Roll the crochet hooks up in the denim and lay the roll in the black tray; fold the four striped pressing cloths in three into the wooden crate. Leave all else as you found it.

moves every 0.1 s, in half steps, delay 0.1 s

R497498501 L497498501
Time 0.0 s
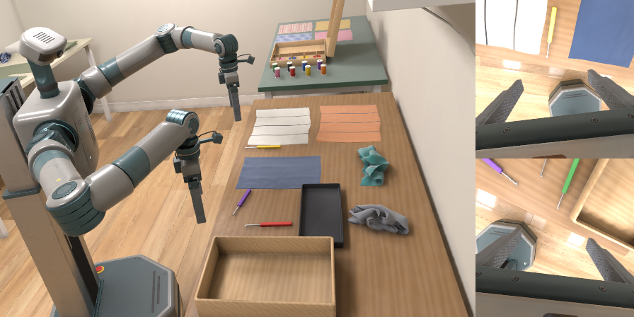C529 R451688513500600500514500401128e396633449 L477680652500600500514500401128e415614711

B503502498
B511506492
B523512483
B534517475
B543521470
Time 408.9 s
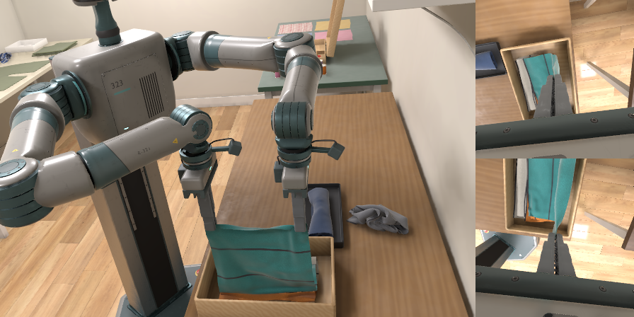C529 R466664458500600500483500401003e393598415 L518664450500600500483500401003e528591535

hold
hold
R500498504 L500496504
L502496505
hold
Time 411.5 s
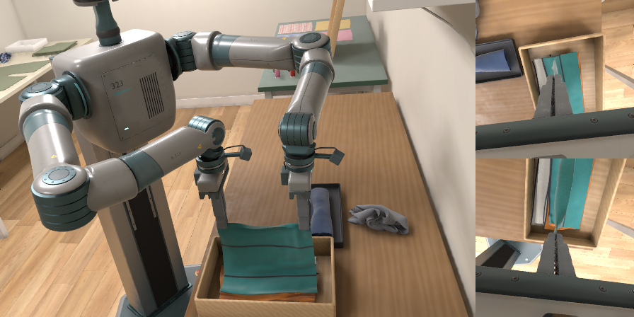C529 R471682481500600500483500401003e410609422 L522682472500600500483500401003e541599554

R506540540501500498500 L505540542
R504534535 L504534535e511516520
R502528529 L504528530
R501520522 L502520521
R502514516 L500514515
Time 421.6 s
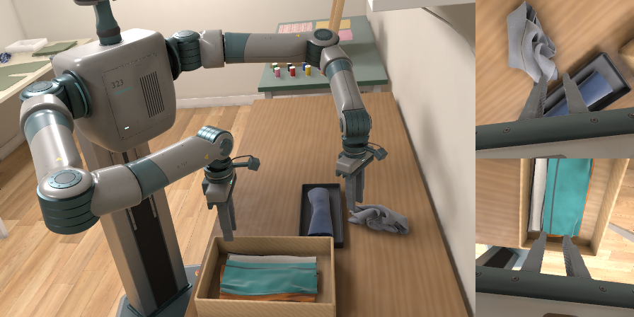C529 R474686476500600500483500401032e410610422 L564708523500600500436500424032e554610602

L488512508501456498500
L486514507500452500503
L488518508500452500500
L488520508500456500500e499508497
L489520506500464500500
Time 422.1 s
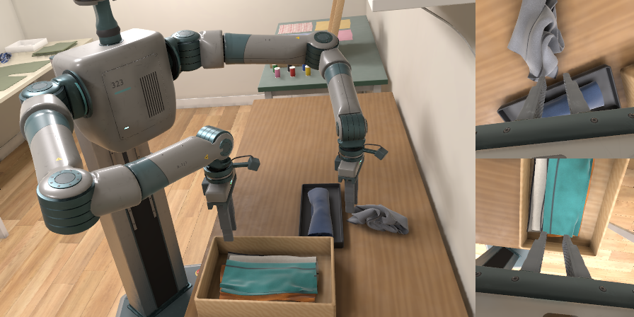C529 R474686476500600500483500401032e410610422 L562712524500600500465500406035e554612603

L492520503500474500500
L493522501500486500500
L496526500
L497530501
L497534501
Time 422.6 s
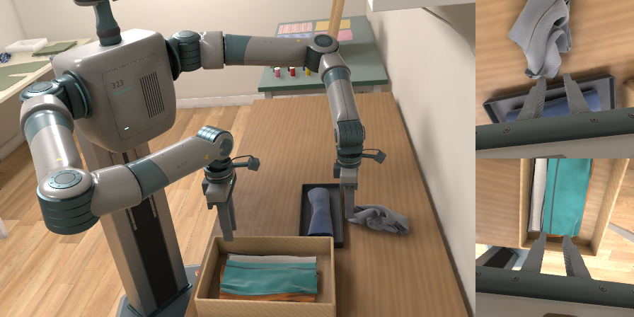C529 R474686476500600500483500401032e410610422 L561716524500600500477500403035e554614602

L497534501
L497532501
L497526501
L498518499
hold
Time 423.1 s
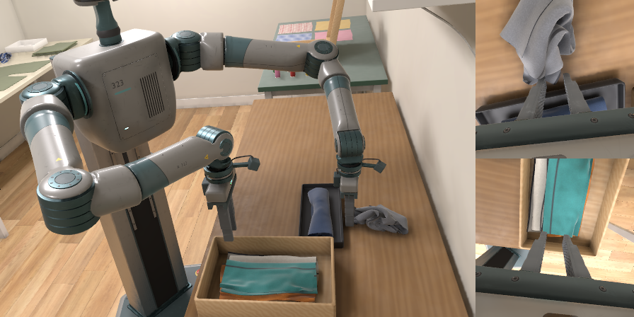C529 R474686476500600500483500401032e410610422 L561724525500600500476500403035e553619601

hold
hold
L497506501497500501496
hold
hold
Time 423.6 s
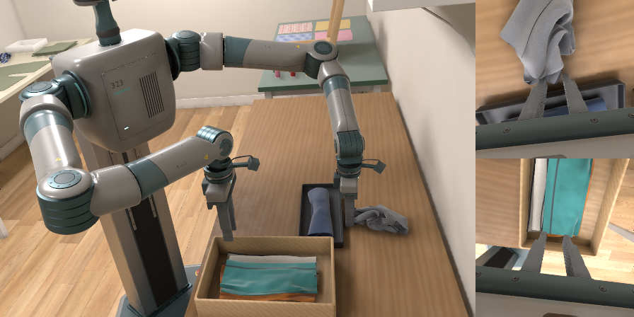C529 R474686476500600500483500401032e410610422 L561724525501600500477500403031e553619601

hold
L497506501499500502495
L498506504
L498506505499500502495
L499506508
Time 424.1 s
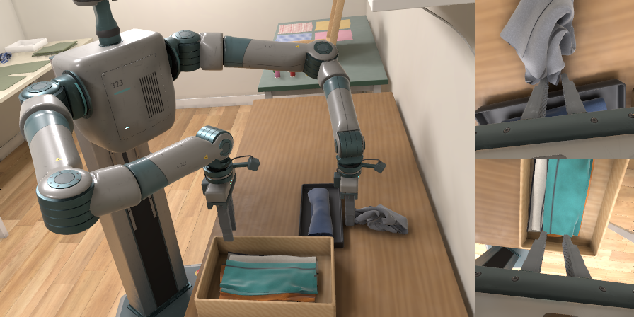C529 R474686476500600500483500401032e410610422 L561724525500600501477501403022e553619601

L498508510498500499496
L500508511
L500508511499502502496
L499508513
L499508513499500502496
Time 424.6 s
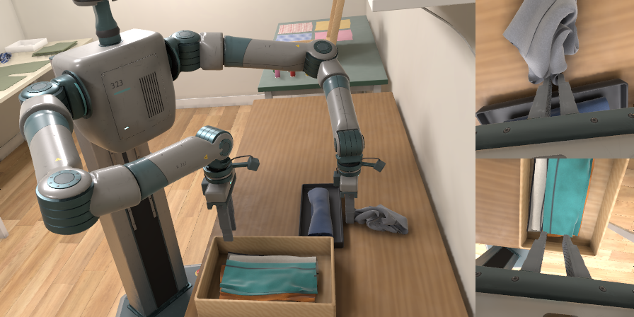C529 R474686476500600500483500401032e410610422 L561724526500600500476500403013e553619602

L498508514
L499508513500500500497
hold
L499508508
hold
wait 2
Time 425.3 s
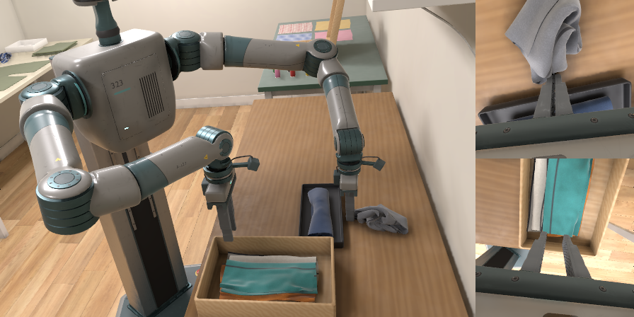C529 R474686476500600500483500401032e410610422 L562724527501600499476500403003e553619604

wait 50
L497500507
L499488506
L500470504
L502450501500500500495e504472500
L502438501
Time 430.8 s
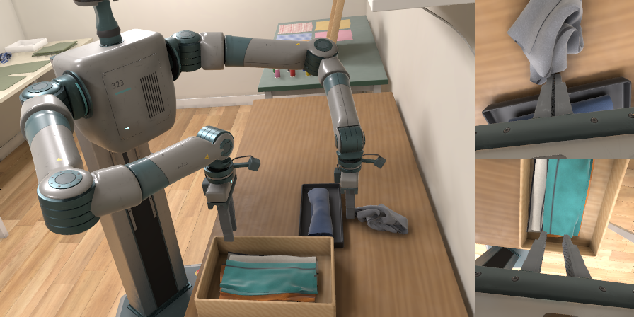C529 R475686476500600500483500401032e410610422 L562720528500600500476500403003e553616606

L504434500
L506434501
L510432498
L512430497
L512430497
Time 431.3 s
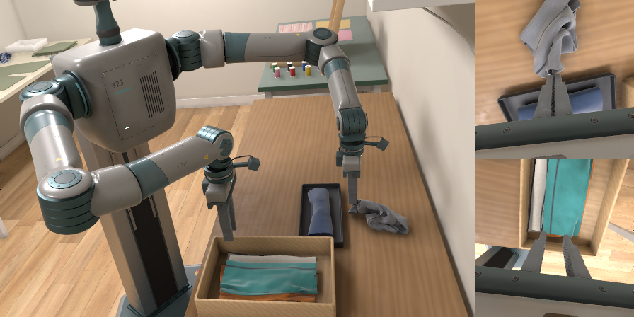C529 R474686476500600500483500401032e410610422 L564706528501600500476500403002e554609608

L512440497
L509456500
L504474500
hold
hold
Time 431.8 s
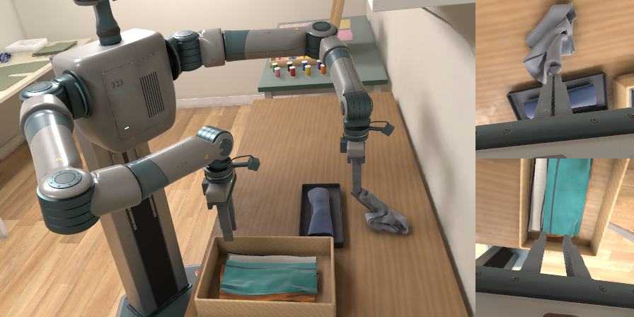C529 R474686476500600500483500401032e410610422 L566697528500600500476500403002e554606609

hold
hold
hold
hold
R497498501 L499496506
R498496504 L504494515500498500500e500496504
